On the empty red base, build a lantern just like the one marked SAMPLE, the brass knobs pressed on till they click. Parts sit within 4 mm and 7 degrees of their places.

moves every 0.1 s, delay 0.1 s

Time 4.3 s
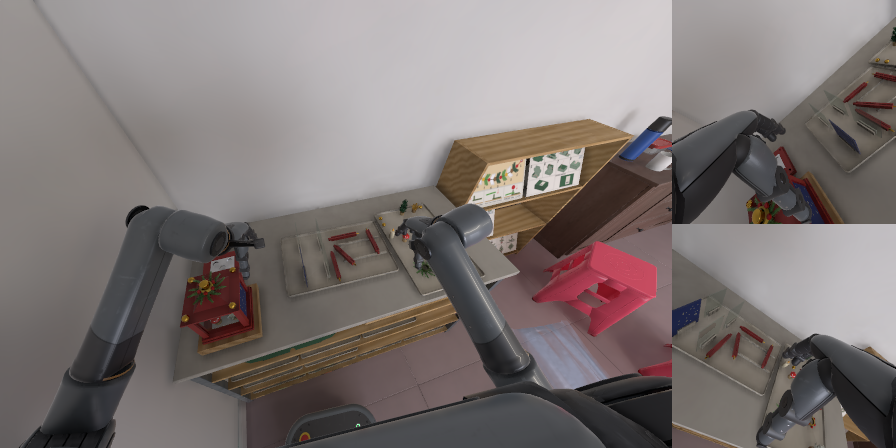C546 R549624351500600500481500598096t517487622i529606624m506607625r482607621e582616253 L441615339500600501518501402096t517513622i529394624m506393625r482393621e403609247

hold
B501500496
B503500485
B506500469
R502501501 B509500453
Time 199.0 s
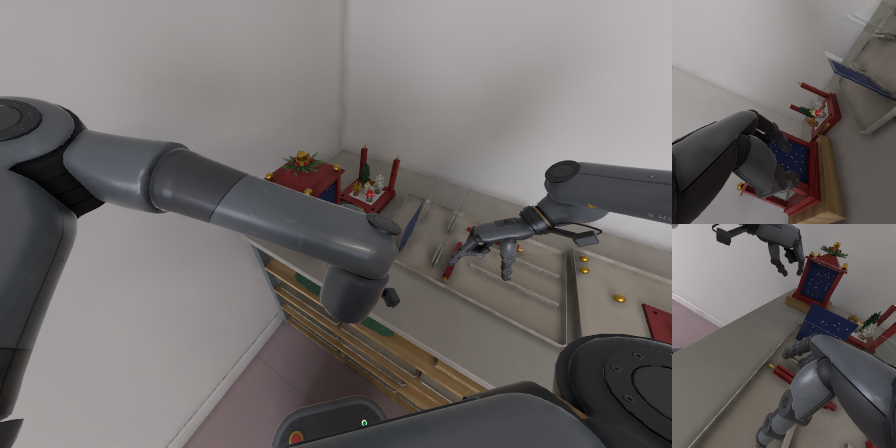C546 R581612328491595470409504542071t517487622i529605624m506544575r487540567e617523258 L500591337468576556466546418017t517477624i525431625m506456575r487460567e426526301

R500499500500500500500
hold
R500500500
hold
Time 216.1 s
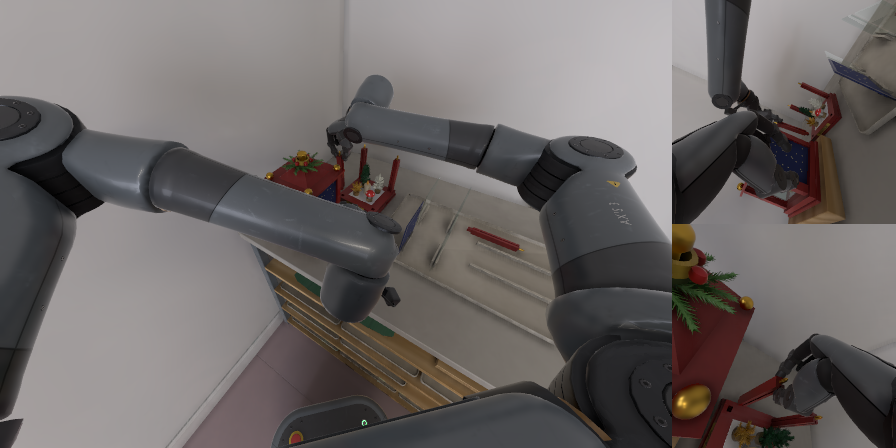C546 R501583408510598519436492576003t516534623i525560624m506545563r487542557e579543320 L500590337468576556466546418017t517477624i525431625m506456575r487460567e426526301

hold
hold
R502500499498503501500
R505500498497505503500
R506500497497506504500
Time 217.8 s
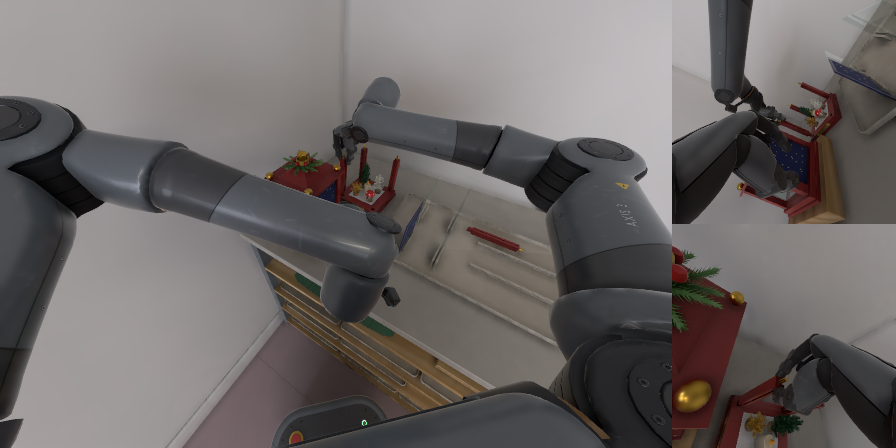C546 R504586407505599510444494583002t516534623i525560624m506545563r486543556e581543318 L500591337468576556466546418017t517477624i525431625m506456575r487460567e426526301

hold
hold
hold
R501500499499500500500
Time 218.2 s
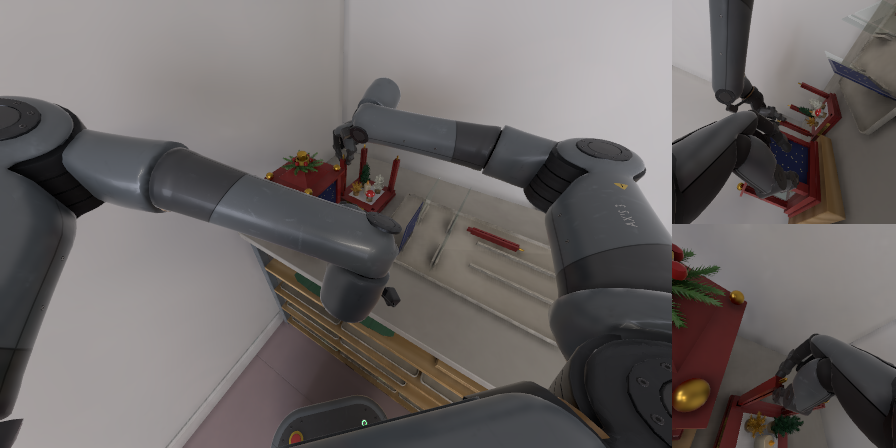C546 R504586407505599510444494582002t516534623i525560624m506545563r486543556e581543319 L500591337468576556466546418017t517477624i525431625m506456575r487460567e426526301

hold
R500500499
hold
hold
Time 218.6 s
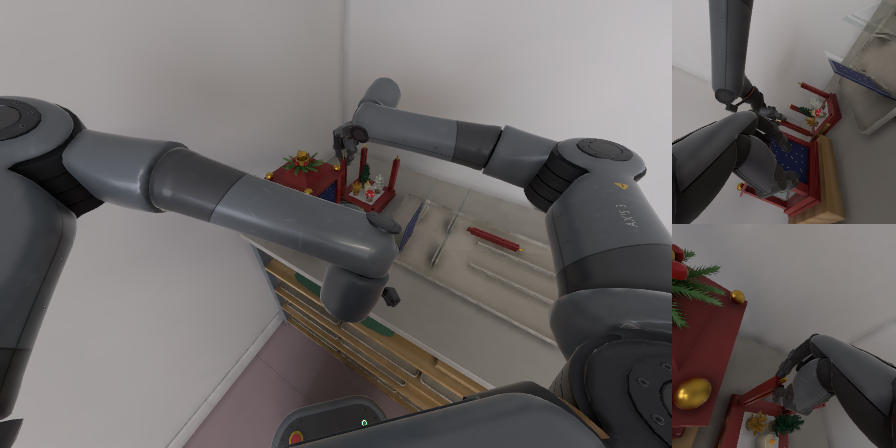C546 R504586407505599509444495583002t516534623i525560624m506545563r486543556e581543319 L500591337468576556466546418017t517477624i525431625m506456575r487460567e426526301

hold
hold
R500501500499499499500
R501502500
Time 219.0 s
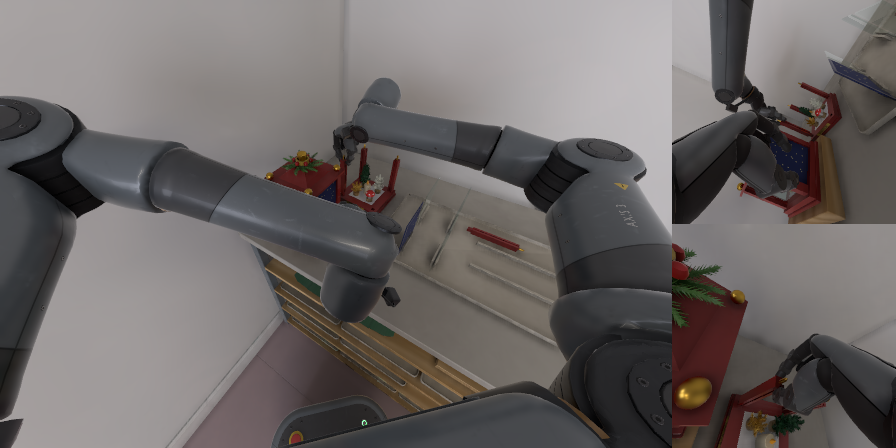C546 R504586407505599509444495582002t516534623i525560624m506545563r486543556e581543319 L500591337468576556466546418017t517477624i525431625m506456575r487460567e426526301

R500503500
R500504500
R500505499
R500507499
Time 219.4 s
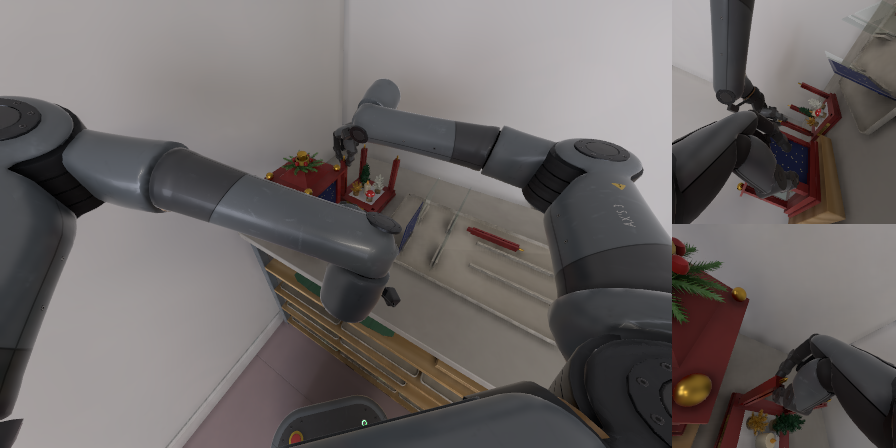C546 R504587407505599509443496582002t516534623i525560624m506545563r486543556e580543319 L500590337468576556466546418017t517477624i525431625m506456575r487460567e426526302

R500507500
Rt504508498i499492498
hold
hold
hold
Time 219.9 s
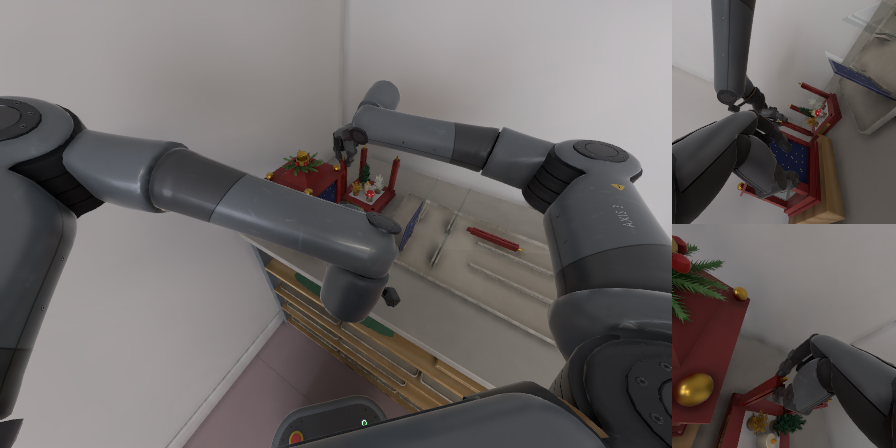C546 R504587407505599509443495582002t517534623i525561625m506545563r486543556e580544319 L500590337468576556466546418017t517477624i525431625m506456575r487460567e426526302

R500504500
R500502500
R500502500
hold
hold
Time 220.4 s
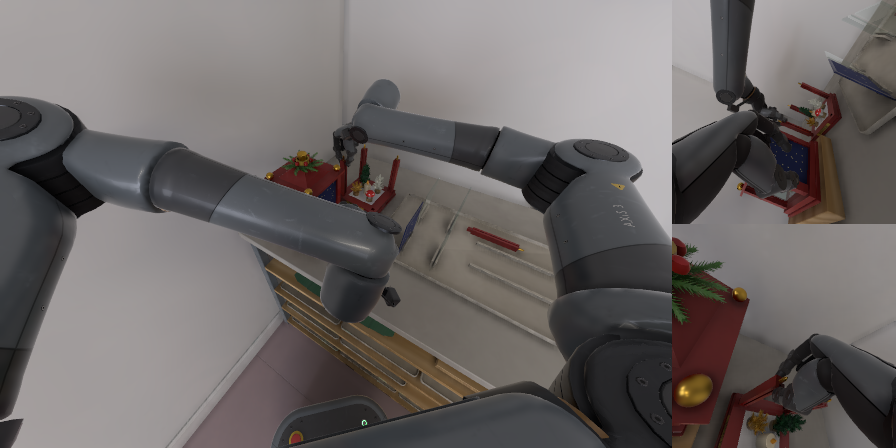C546 R504587407505599509443496582002t517534623i525561625m506545563r486543556e580544319 L500591337468576556466546418017t517477624i525431625m506456575r487460567e426526302

R500502500
R499502500
R498502501
R498501501
hold
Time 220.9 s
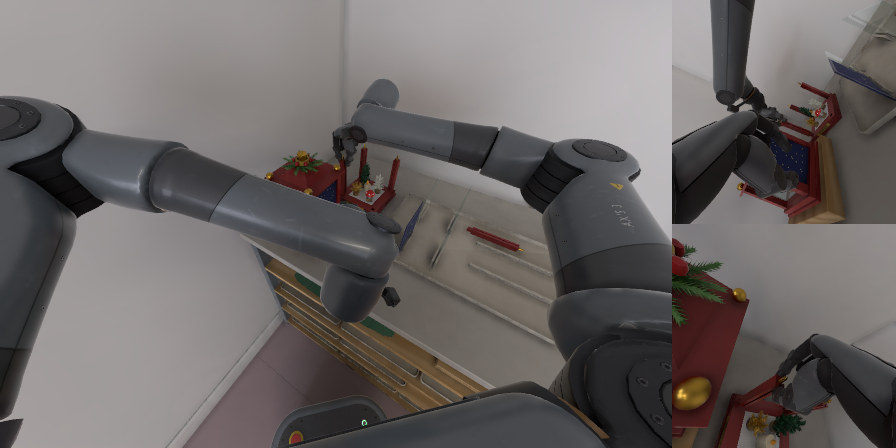C546 R504587407505599509443496582002t518534623i525561625m506545563r486543556e580544319 L500590337468576556466546418017t517477624i525431625m506456575r487460567e426526302

hold
hold
R500499500
R500497500
Rt501508498i499491497
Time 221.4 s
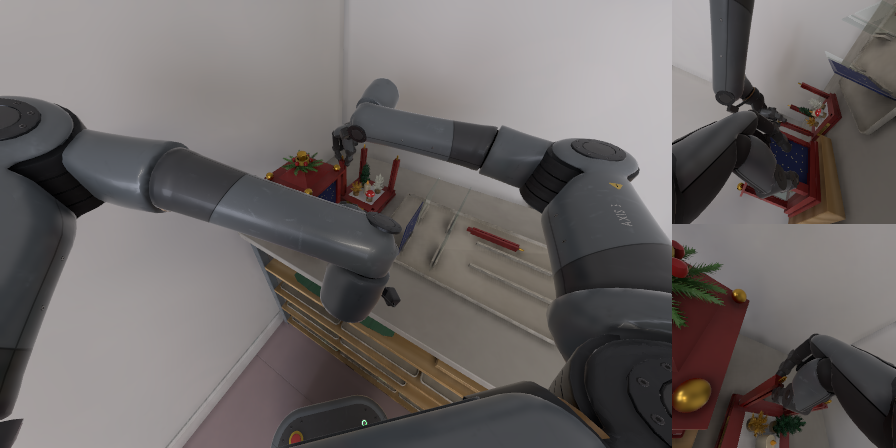C546 R504587407505600508443496582003t518534623i525561625m506545563r486543556e580543319 L500590337468576556466546418017t517477624i525431625m506456575r487460567e426526302

hold
hold
hold
hold
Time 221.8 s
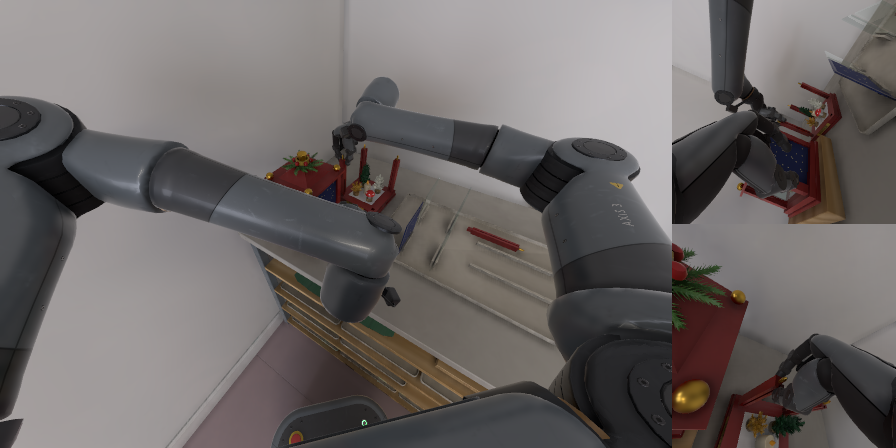C546 R504586407505599508443496582003t517534623i525561625m506545563r486543556e580543319 L500590337468576556466546418017t517477624i525431625m506456575r487460567e426526301

R501499500500498501500
R501499499500496501500
R501499499501495501500
R501499500501495502500
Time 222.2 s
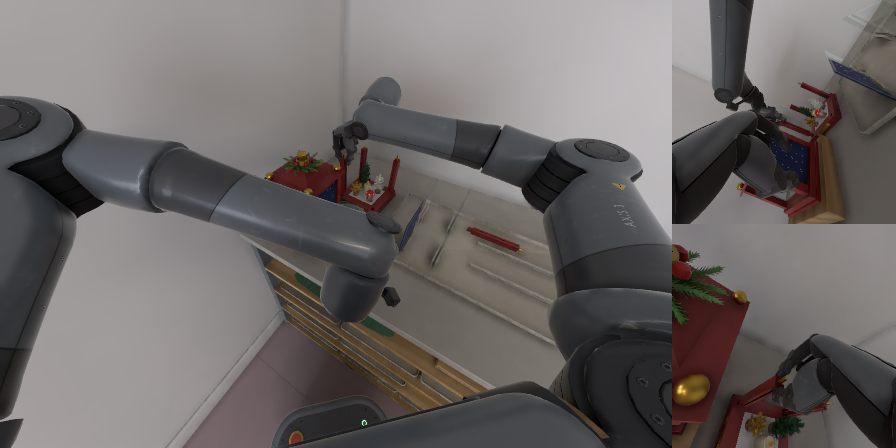C546 R504586407504600509440495580003t517534623i525561625m506545563r486543556e580543319 L500591337468576556466546418017t517477624i525431625m506456575r487460567e426526301

R501500500
R501501500500498501500
hold
hold
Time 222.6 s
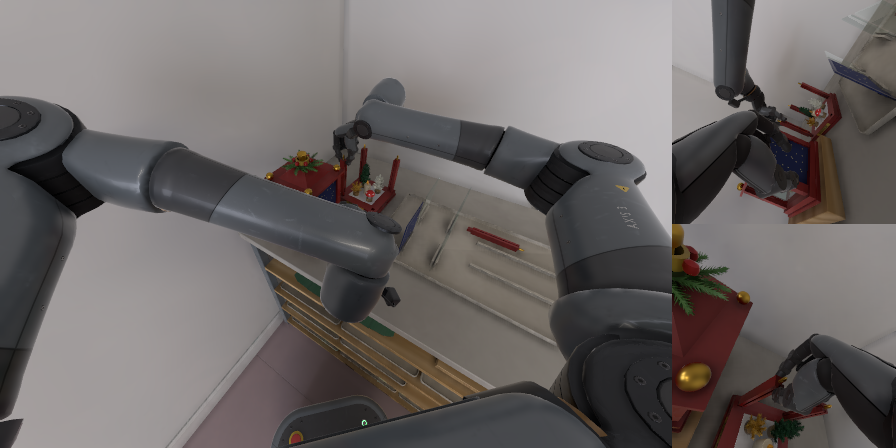C546 R504586407502600510436494577003t517534623i525561625m506545563r486543556e581544318 L500591337468576556466546418017t517477624i525431625m506456575r487460567e426526301

hold
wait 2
R500500499
hold
hold
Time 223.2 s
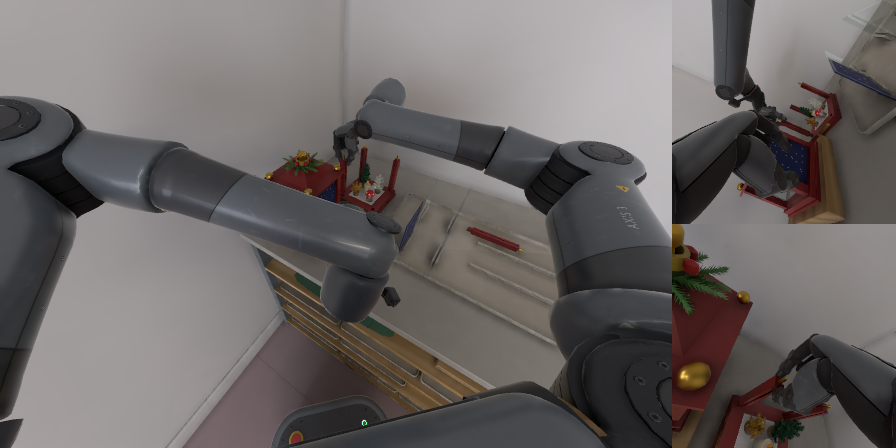C546 R504586407502600510436494577003t517534623i525561625m506545563r486543556e581544318 L500591337468576556466546418017t517477624i525431625m506456575r487460567e426526301

R500500499
hold
hold
hold
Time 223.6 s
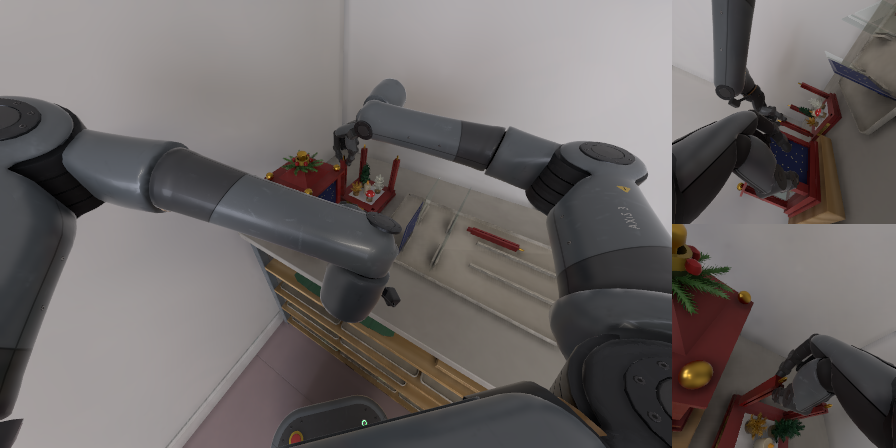C546 R504586407502600510436494577003t517534623i525561625m506545563r486543556e582544318 L500591337468576556466546418017t517477624i525431625m506456575r487460567e426526301

R500500500
R500502500
R500503500
R500503499
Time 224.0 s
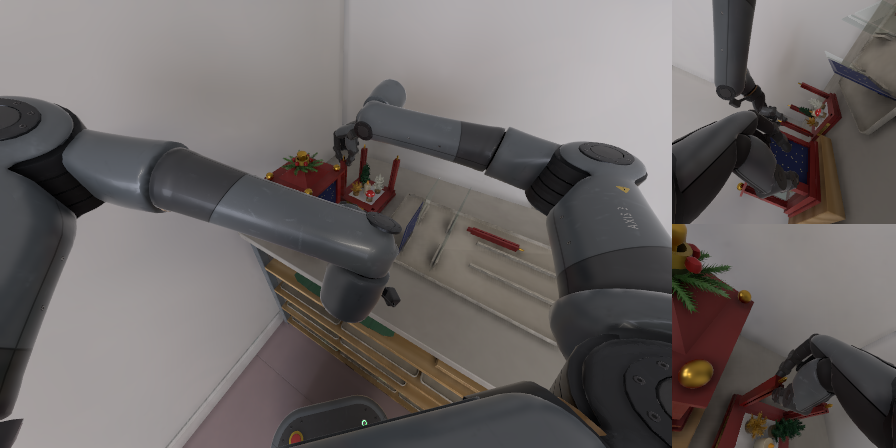C546 R504587407502600510436494577003t517534623i525561625m506545563r486543556e582544318 L500591337468576556466546418017t517477624i525431625m506456575r487460567e426526301

R500504499
R500505500
R500503500
hold
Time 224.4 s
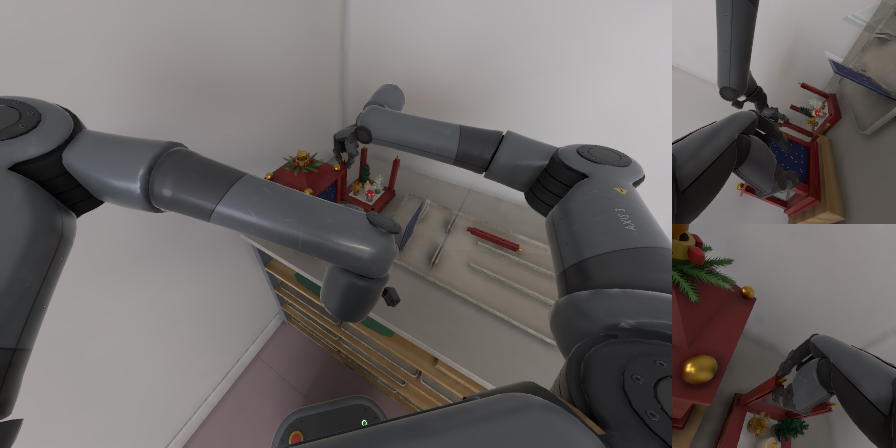C546 R504589407502600510436494577003t517534624i525561625m506545563r486543556e582545318 L500591337468576556466546418017t517477624i525431625m506456575r487460567e426526301

hold
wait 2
R500502500t501504499i500495499
R500504500t499500500i500499500
Rt500499500i500501500
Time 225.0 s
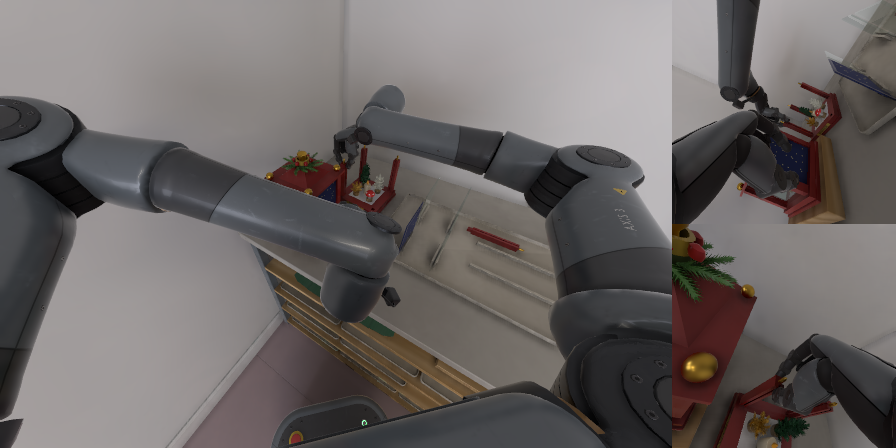C546 R505589407502600510436494577003t517533624i525561625m506545563r486543556e582545318 L500591337468576556466546418017t517477624i525431625m506456575r487460567e426526301

Rt500498500i500502500
Rt501498500i500502500
Rt500497500i500503500
Rt500494500i500505500m500499504r500498504
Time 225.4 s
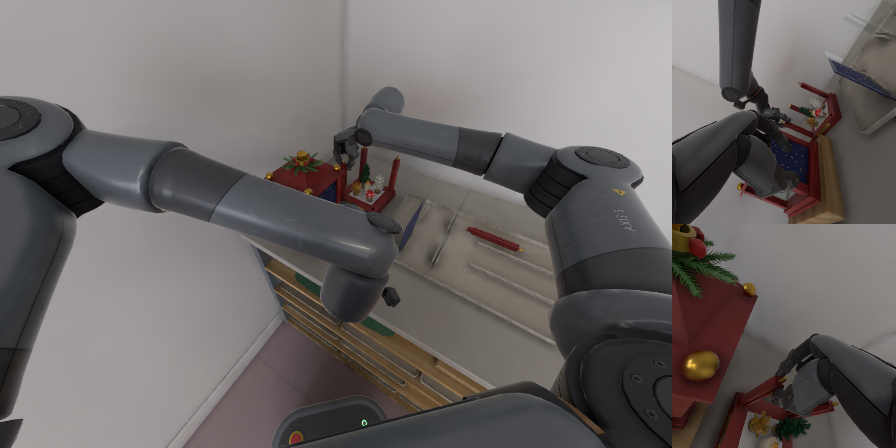C546 R504590407502600510436494577007t517531624i525563625m506545563r486543556e582546318 L500591337468576556466546418017t517477624i525431625m506456575r487460567e426526301

Rm500498507r500497506
Rt500496500m500499508r500498507
Rm500500507r500499506
Rm500501505r500500505
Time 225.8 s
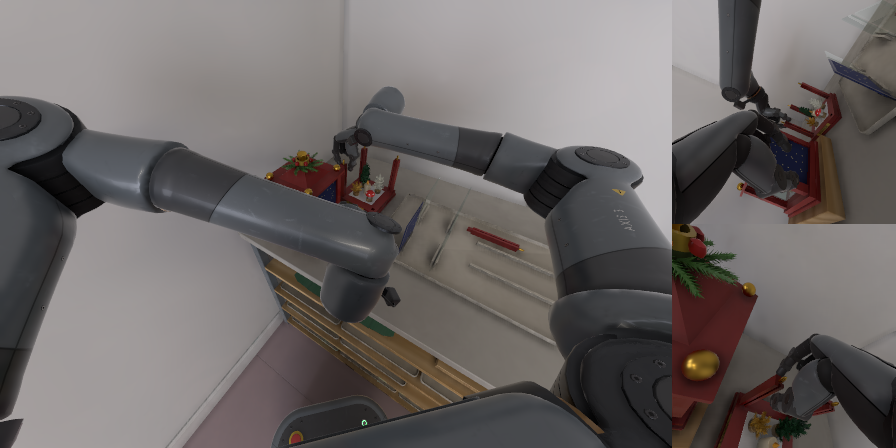C546 R504590407502600510436494577013t517526624i525568625m506543570r487540563e582546318 L500591337468576556466546418017t517477624i525431625m506456575r487460567e426526301

hold
Rm500500502
hold
hold
R500490500
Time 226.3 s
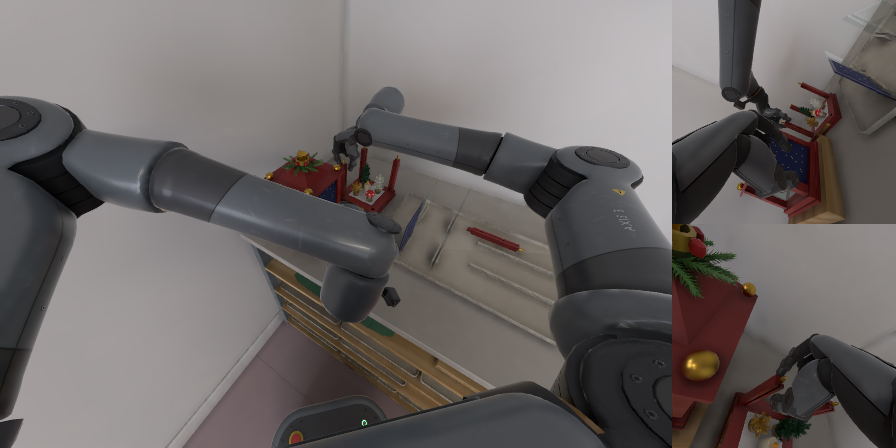C546 R504590407502600510436494577014t517525624i525568625m506544575r487540566e582546318 L500591337468576556466546418017t517477624i525431625m506456575r487460567e426526301

R500480500t500501500i500499500
R500473499500501500500e499486500
R503473498499504500500
R515476492499509500500
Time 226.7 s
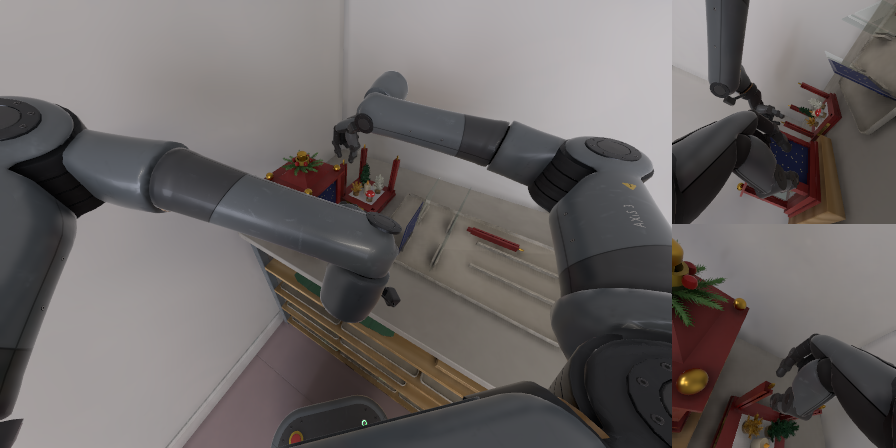C546 R505581407502600509437494578013t517526624i525567625m506544575r487540566e582543318 L500591337468576556466546418017t517477624i525431625m506456575r487460567e426526301

R529481486500513500500
R541490481500515501500
R547500478500514501500
R548505477499514500500
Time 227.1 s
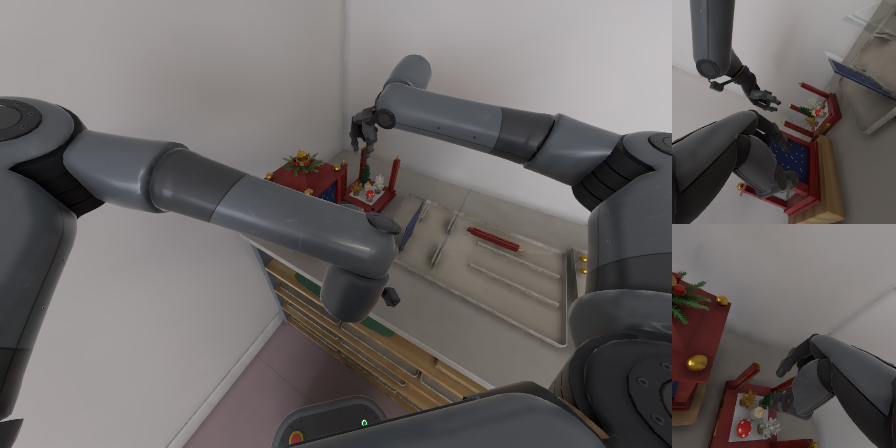C546 R519575400502600509454493588013t517526624i525567625m506544575r487540566e591538312 L500591337468576556466546418017t517477624i525431625m506456575r487460567e426526302

R547506477499514500500
R546506477499514501500e529490465
R547505477499513501500e525487464
R547504477499513500500
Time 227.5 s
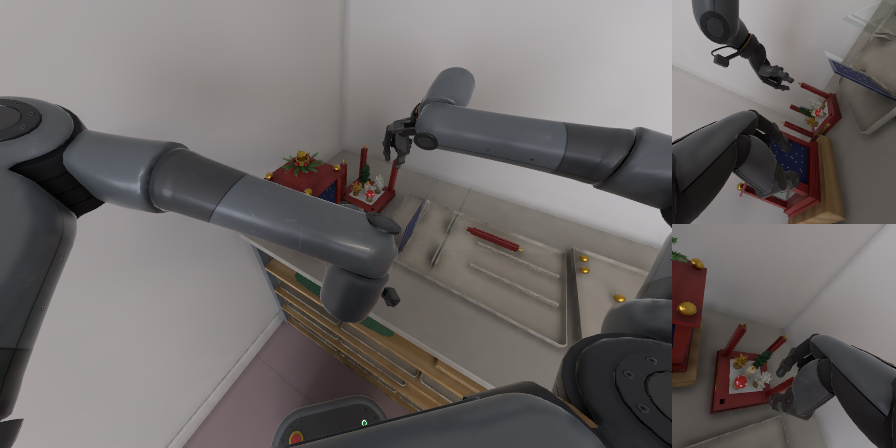C546 R539577390503600508473493596013t517526624i525567625m506544575r487540566e606535297 L500591337468576556466546418017t517477624i525431625m506456575r487460567e426526301

R547505477499514500500
R547505477499514501500
R547505477499514501500
R547505477500514500500
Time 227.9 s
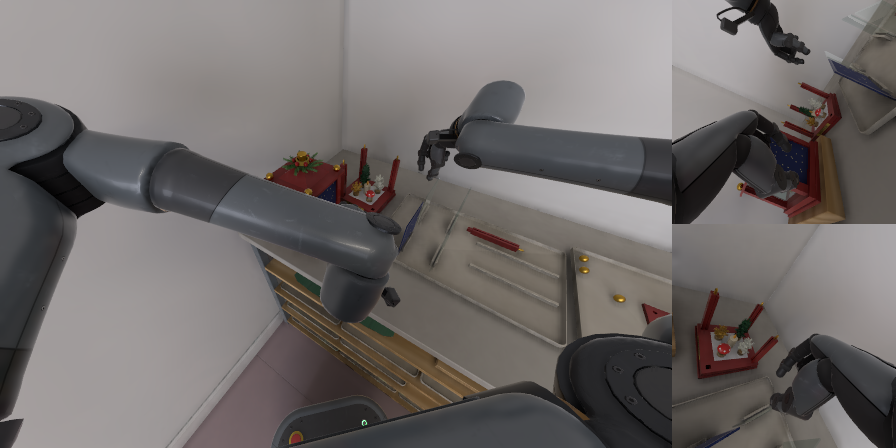C546 R560580380503600507494493600013t517526624i525567625m506544575r487540566e614530281 L500591337468576556466546418017t517477624i525431625m506456575r487460567e426526301

R547505478500513500500
R547504478499513501500
R547504478499514501500
R547505477499514500500
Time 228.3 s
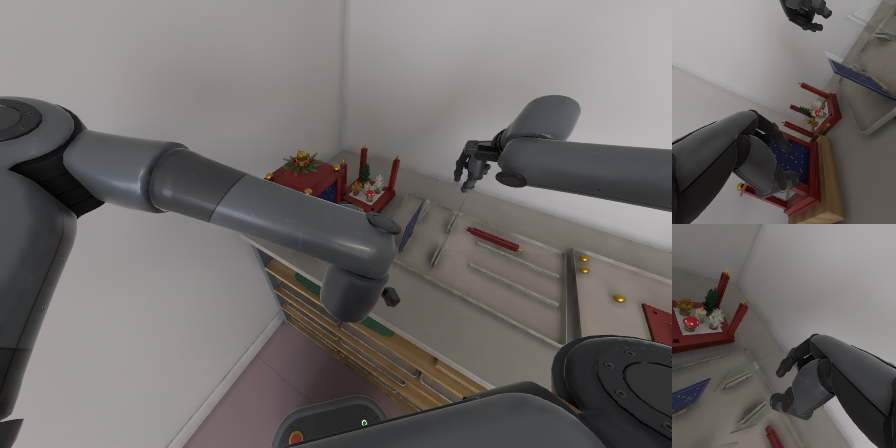C546 R581582370503600506515494599013t517526624i525567625m506544575r487540566e617523264 L500591337468576556466546418017t517477624i525431625m506456575r487460567e426526302

R547505477499514500500e497490469
R547506478499514501500
R546507478500514501500
R546512478500515500500
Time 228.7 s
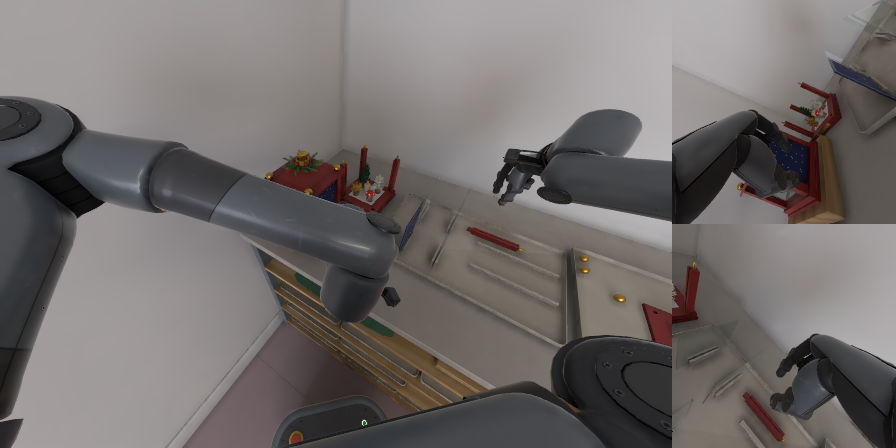C546 R602584360503600505535495593013t517526624i525567625m506544575r487540566e615518250 L500591337468576556466546418017t517477624i525431625m506456575r487460567e426526302

R543519479499516500500
R538528482499517501500
R532536485500518501500
R523543489500518501500
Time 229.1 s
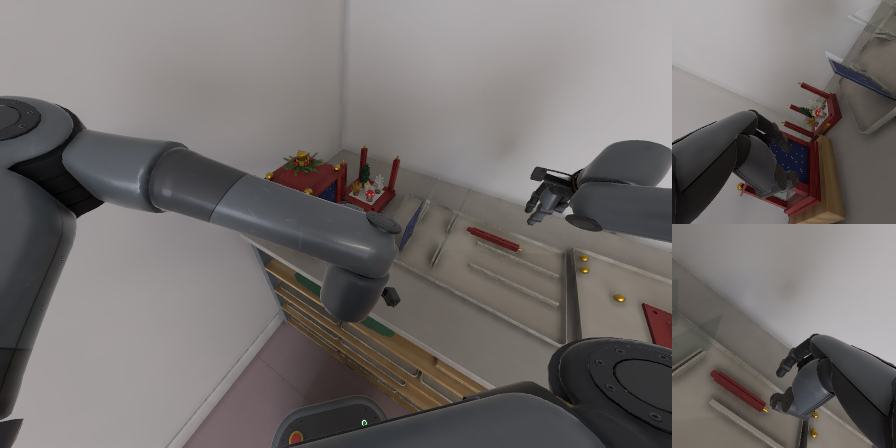C546 R620594352502600503557496582013t517526624i525567625m506544575r487540566e613515244 L500590337468576556466546418017t517477624i525431625m506456575r487460567e426526302

R515545493500516501500
R507538497500512500500
R502527499500508500500
R500514500500504500500
